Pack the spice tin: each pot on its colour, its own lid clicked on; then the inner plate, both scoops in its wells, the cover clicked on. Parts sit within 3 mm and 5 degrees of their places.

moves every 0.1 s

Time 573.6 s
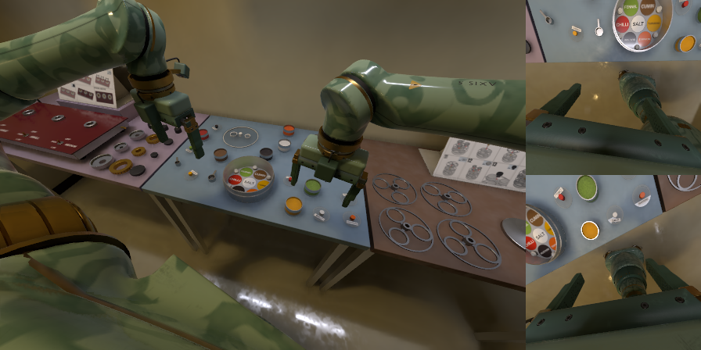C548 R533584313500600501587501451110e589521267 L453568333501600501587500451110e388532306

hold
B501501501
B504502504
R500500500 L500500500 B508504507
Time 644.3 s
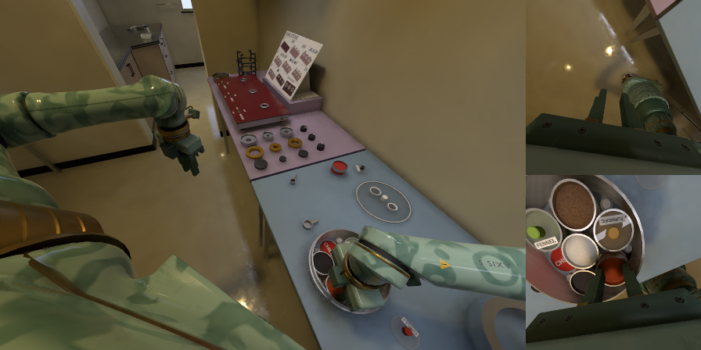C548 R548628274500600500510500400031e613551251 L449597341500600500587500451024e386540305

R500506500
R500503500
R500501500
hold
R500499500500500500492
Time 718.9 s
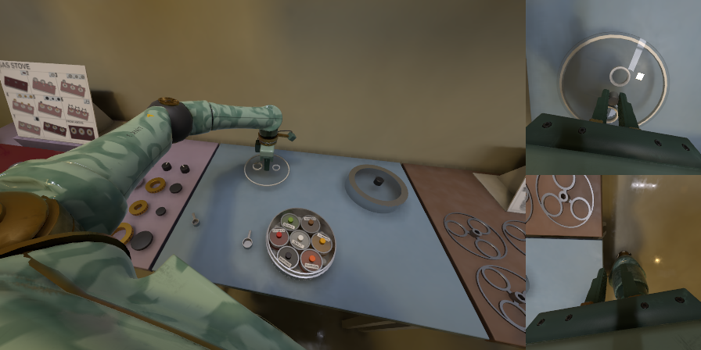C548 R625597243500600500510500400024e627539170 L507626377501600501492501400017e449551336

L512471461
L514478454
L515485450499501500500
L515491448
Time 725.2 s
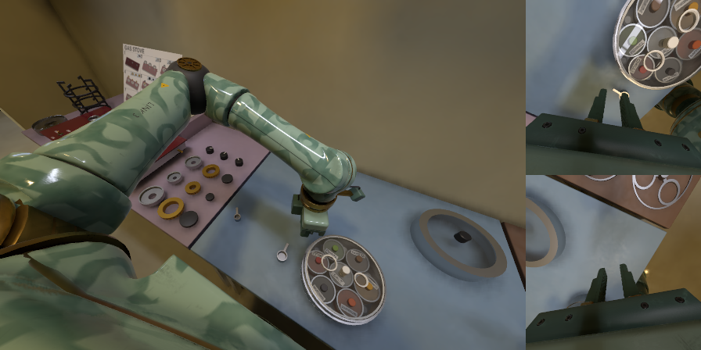C548 R625597243500600500510500400024e627539170 L529610302500600500487500401025e468534335

L490501497500489500500
L481503495500477500500
L481511496500468499500
L487520497500463500500
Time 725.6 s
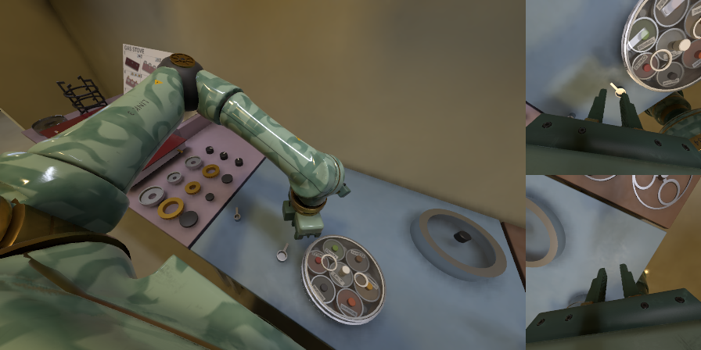C548 R625597243500600500510500400024e627539170 L523612301500600500516500401025e464533336

L493525498500462500500
L496526499500461500500
L497526499500461500500
L498525499501462500500
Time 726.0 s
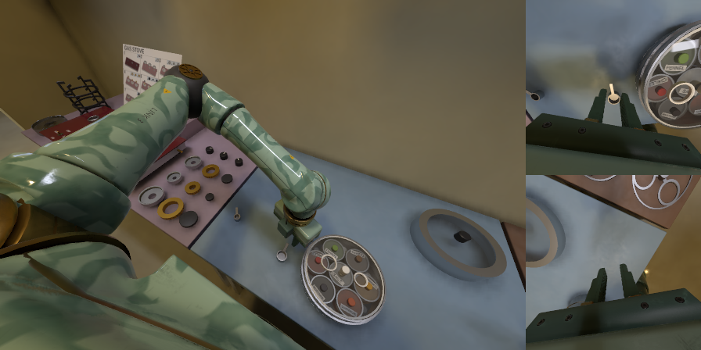C548 R625597243500600500510500400024e627539170 L521623300500600500567500425025e466537335

L499520499501470500500
L499513500500481499500
L499507500500490499500
L499504500
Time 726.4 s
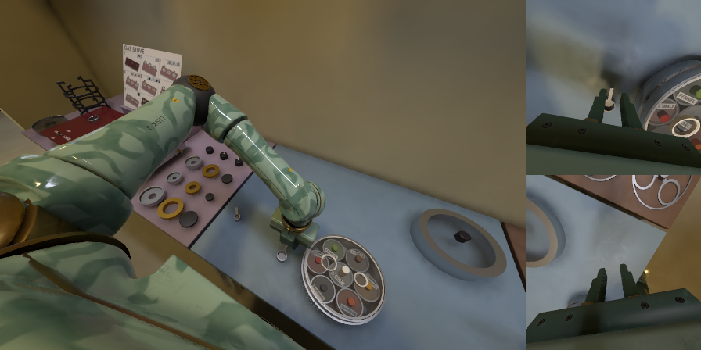C548 R625597243500600500510500400024e627539170 L521630300500600500587500450025e467541335

hold
hold
hold
hold
L497504498
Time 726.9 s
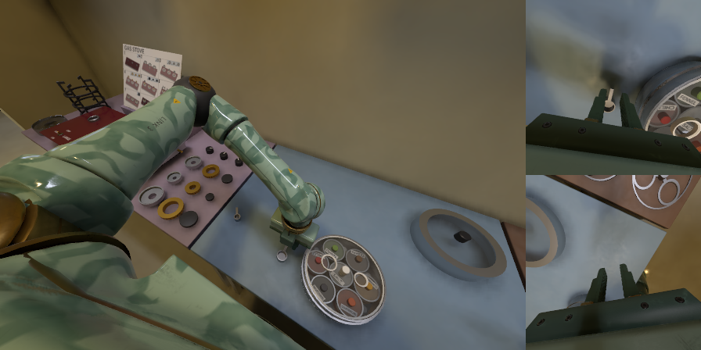C548 R625597243500600500510500400024e627539170 L521631300500600500587500451025e467541335

L495509497
L496512497
L498511499
L499508500
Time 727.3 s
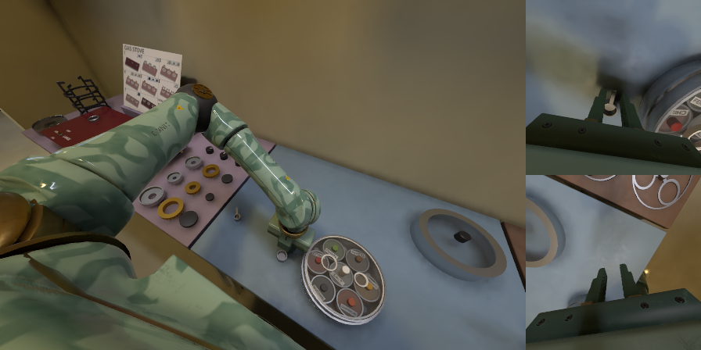C548 R625597243500600500510500400024e627539170 L519635299500600500587500451025e467545335

L499504500
L500501500
L500500500
L500500500500500500475
hold
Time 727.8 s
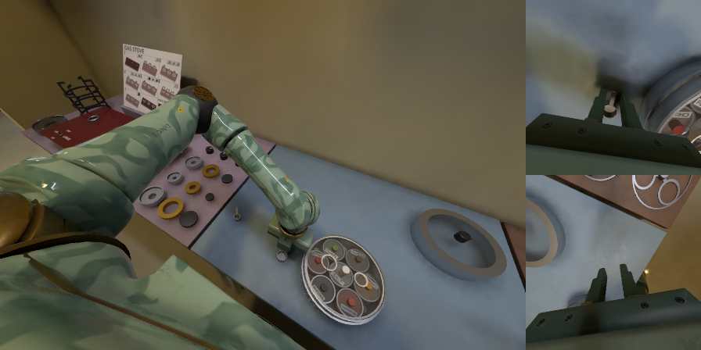C548 R625597243500600500510500400024e627539170 L519636299500600500587500451016e467546335

hold
hold
hold
hold
L500492499
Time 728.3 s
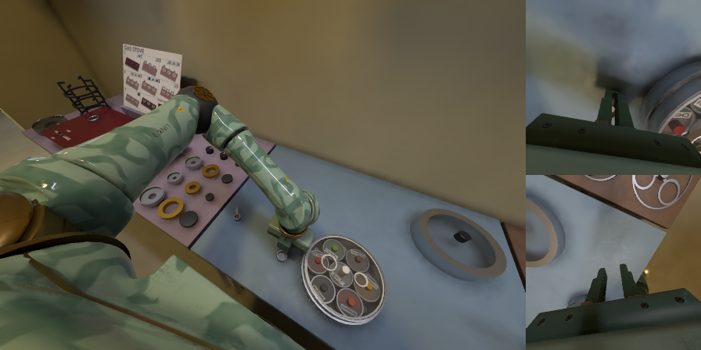C548 R625597243500600500510500400024e627539170 L519636299500600500587500451006e467546335

L500482499
L500471500
L500463500
L500456499
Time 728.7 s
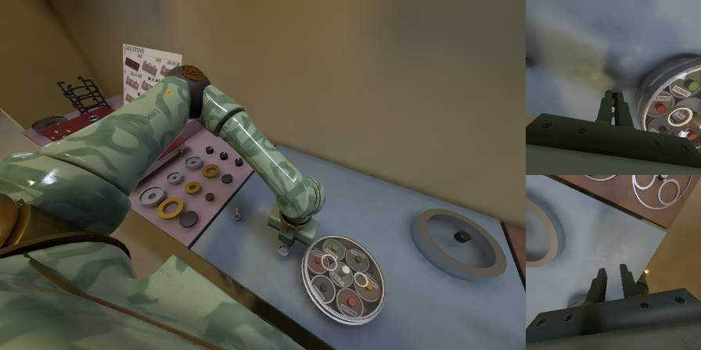C548 R625597243500600500510500400024e627539170 L519623299500600500587500451006e466537335

L503454498
L518465495
L533479491e528490491
L544492487
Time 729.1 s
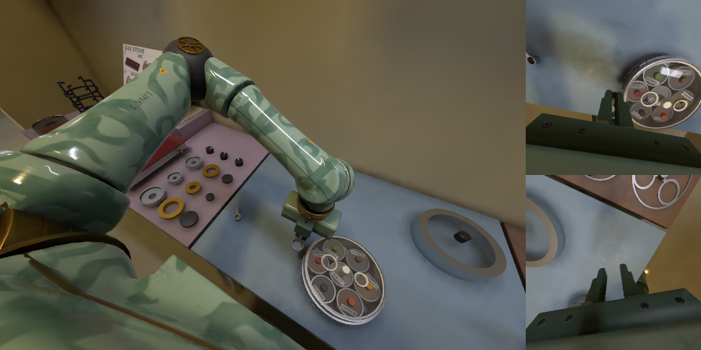C548 R625597243500600500510500400024e627539170 L526611298500600500587500451006e471527333

L547498486500499500500
L543502487
L537503489
L525505492
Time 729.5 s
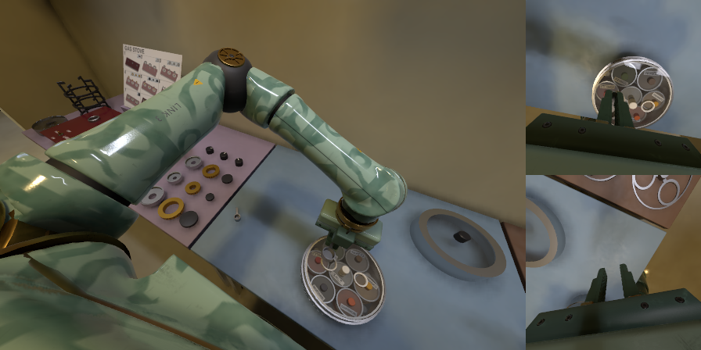C548 R625597243500600500510500400024e627539170 L544611292499600500587501451006e487529327

L514506496
L505505499
L501503500
hold
